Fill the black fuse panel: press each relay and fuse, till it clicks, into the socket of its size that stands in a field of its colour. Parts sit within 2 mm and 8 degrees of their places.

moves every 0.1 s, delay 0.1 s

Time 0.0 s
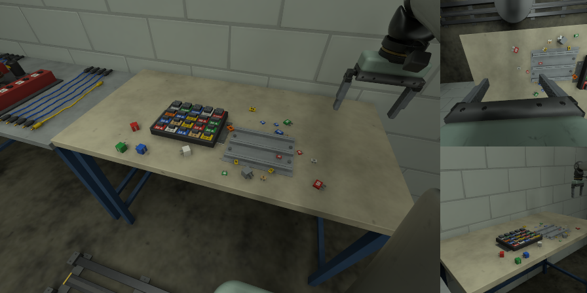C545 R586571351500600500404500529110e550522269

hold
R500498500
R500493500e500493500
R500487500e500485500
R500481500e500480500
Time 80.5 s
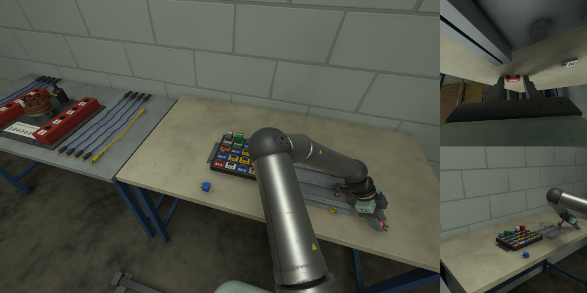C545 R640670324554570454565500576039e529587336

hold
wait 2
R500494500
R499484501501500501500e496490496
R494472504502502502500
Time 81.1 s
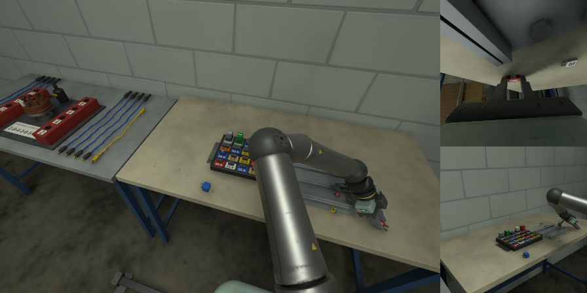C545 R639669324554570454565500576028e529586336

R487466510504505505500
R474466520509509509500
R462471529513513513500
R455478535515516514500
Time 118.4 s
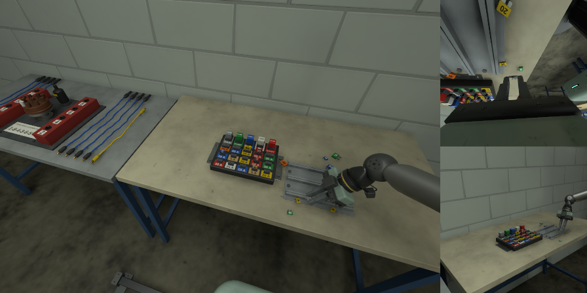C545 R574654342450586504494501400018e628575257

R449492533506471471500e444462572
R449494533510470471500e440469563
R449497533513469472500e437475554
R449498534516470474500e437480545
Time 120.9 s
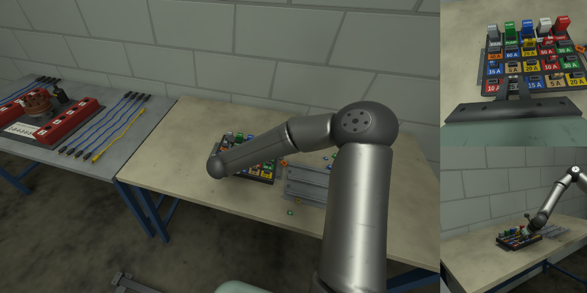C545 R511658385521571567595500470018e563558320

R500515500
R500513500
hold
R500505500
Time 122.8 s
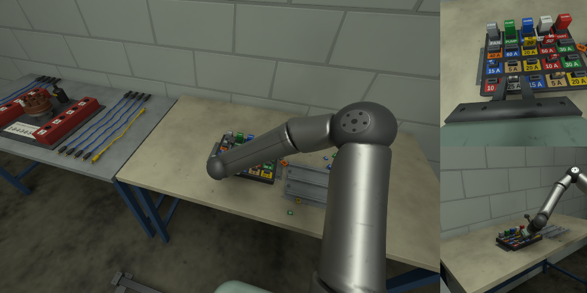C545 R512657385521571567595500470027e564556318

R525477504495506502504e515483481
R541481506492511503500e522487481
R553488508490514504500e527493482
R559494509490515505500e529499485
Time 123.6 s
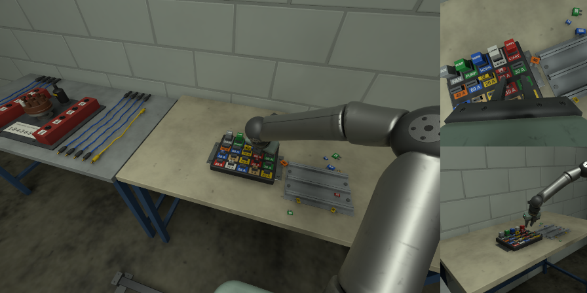C545 R548647390529587540580501440031e582552306

R558504509491515508500e527519498
R558506509492516508500e526522500
R558508509493515509500e525524501
R559509509493515509500e523527502
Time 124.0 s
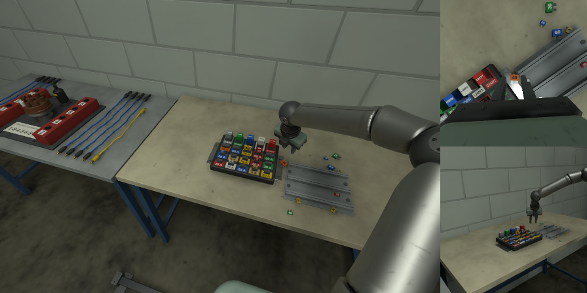C545 R574649394525595520563500423031e594560305

R558510510494515509500e520530505
R557513510494515510500e517533507
R556515509495515510500e514536510
R551518508496513509500e510537511
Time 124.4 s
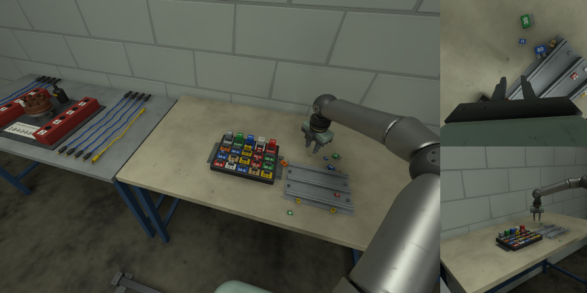C545 R600654398513599506544500410031e604574307

R543520507497511508500e505535512
R529520505499508505500e503527510
R516518504500504502500e502520506
R507511502e501511504
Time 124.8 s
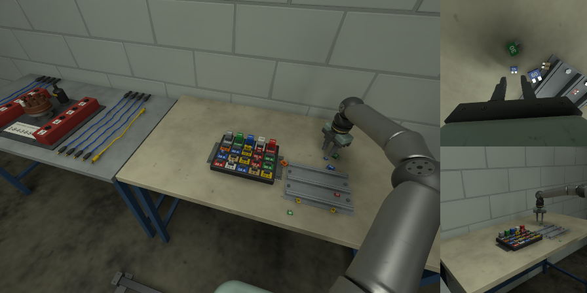C545 R619662401500600500528500404031e606589312

R502504501500501500500e500503501
hold
hold
R500508500
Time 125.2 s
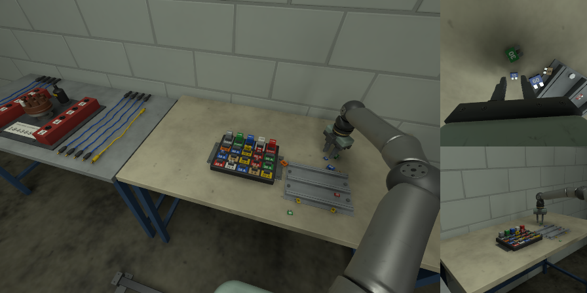C545 R621665401500600500526500404031e607592313

R501515499
R501516499
R500512500
R500508500
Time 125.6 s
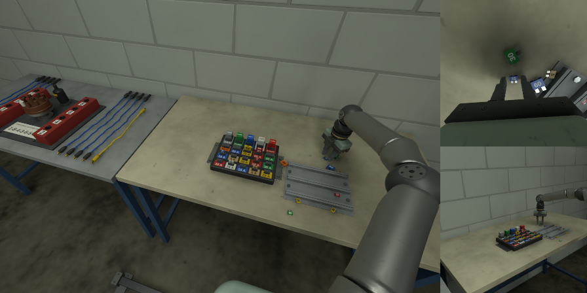C545 R621671401500600500526500404031e607595314

R500504500
R500501500
R500501500500500500469
hold
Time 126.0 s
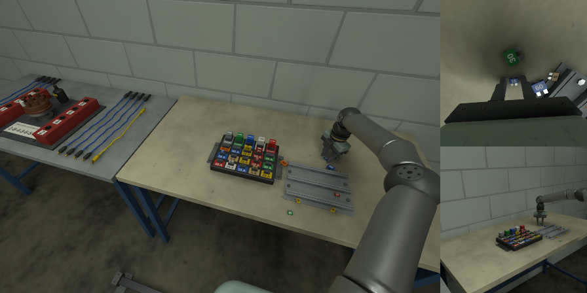C545 R621672401500600500526500404031e607595314

R500500500
hold
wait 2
R496497500500503500500
R490493500500507500500
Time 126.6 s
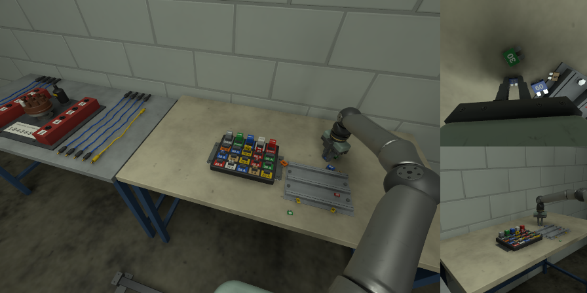C545 R621672401500600500526500403018e607594313

R479494500500513500500
R471497500500519500500
R469500500500520500500
R473503500500518500500
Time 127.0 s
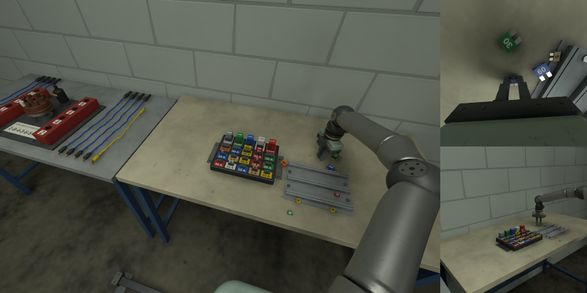C545 R611670401500600500503500400018e605589314

R481506500500512500500
R490506500500506500500
R497504500
hold
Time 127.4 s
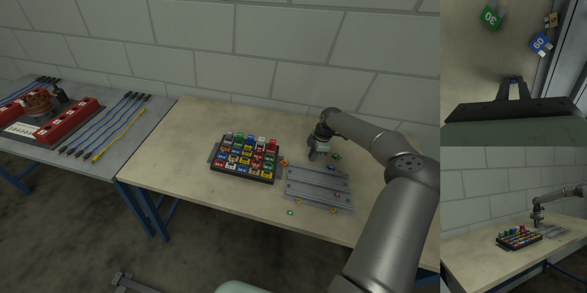C545 R604672401501600500488500401018e604587314

hold
R500501500500500500513
hold
hold
hold
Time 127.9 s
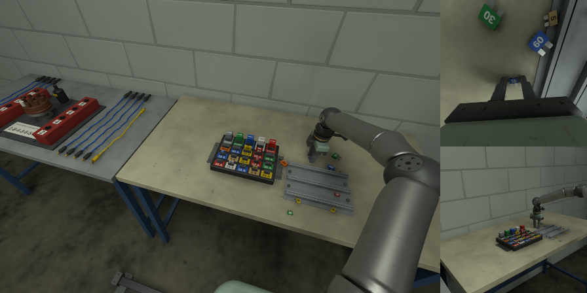C545 R604672401500600500487500401031e603587315

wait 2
R500499500501500507500e509510497
R499498500502500514500
R501497500502500519500
R499496501503500522500
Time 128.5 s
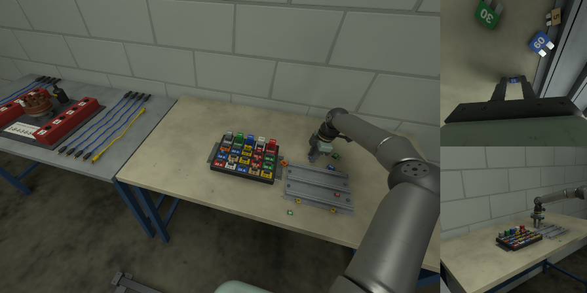C545 R603672401487599502487500401031e607591313

R499498501503500524500
R500498500503500525500
R499499500503500524500
R500500500503500523500
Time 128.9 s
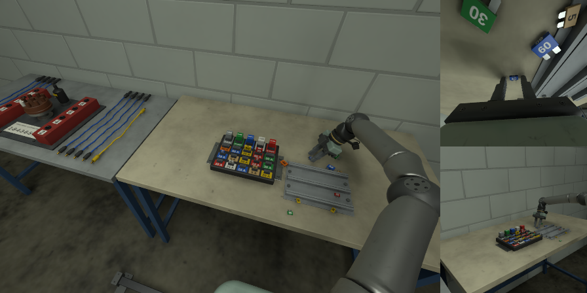C545 R603670401448585507487500401031e613606311

R499502500502500520500
R499503500502500516500
R499501500501500509500
R499502500500500502469
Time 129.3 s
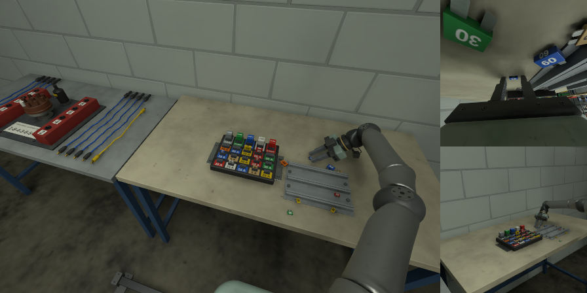C545 R603671401430571509487500401031e611615313

hold
R499502501
R499502501500500500500
hold
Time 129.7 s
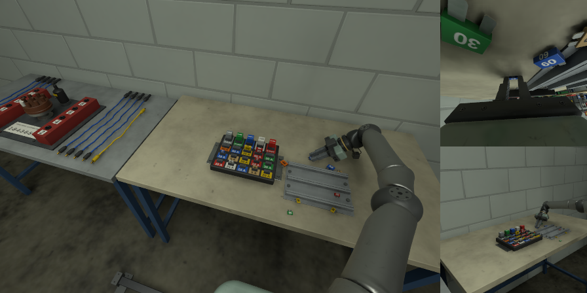C545 R603671401429570509487500401018e611617313

hold
R499494501
R498484500500499498500
R492472498500496495500
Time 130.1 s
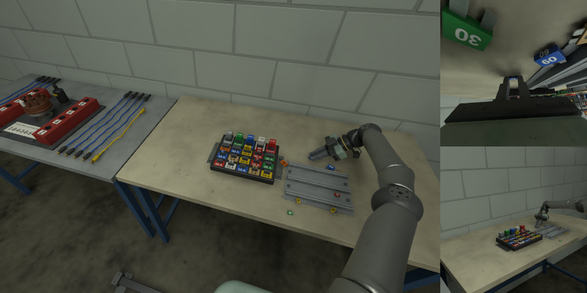C545 R603669401429570509487500401018e611616313

R484465496499492491500e501469495
R468466492500485483500e499458495
R454472488501478475500
R447480486503475471500
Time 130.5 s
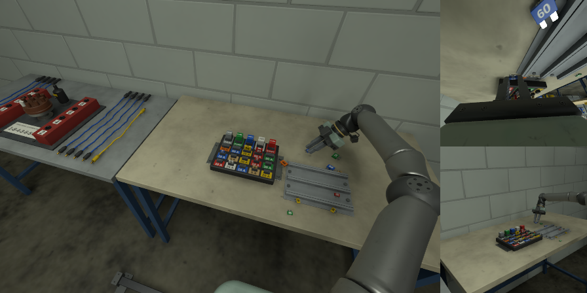C545 R592655399444583498505501400018e611602311

R446487486506474471500
R447492485509474472500e477451498
R447495485512474473500e475454496
R447497486515473474500e471455496
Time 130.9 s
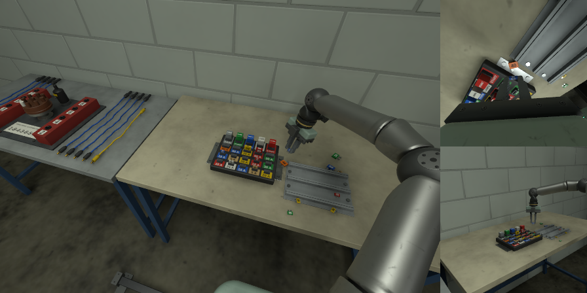C545 R569649393488599495544500410018e603578311

R447498485518473476500e468457495
R447500486520474478500e466461494
R449502486522474480500e464466496
R450504487523475483500e465473498
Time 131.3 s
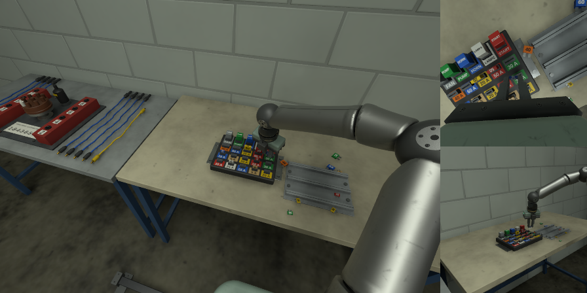C545 R546649387521595525576500435018e589559309

R453506488523476486500e467482502
R461510491520480490500e474493507
R470512494515484493500e483503512
R483513497509490496500
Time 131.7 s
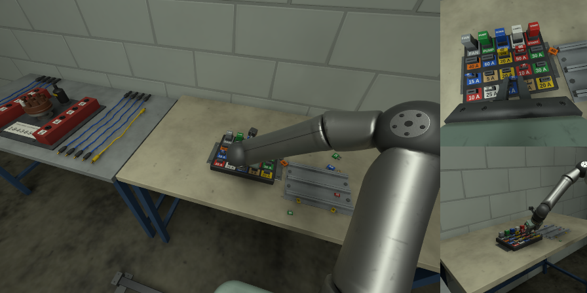C545 R527652382524576561593500464018e575551310

R492512499505496499500
R498507500
hold
hold
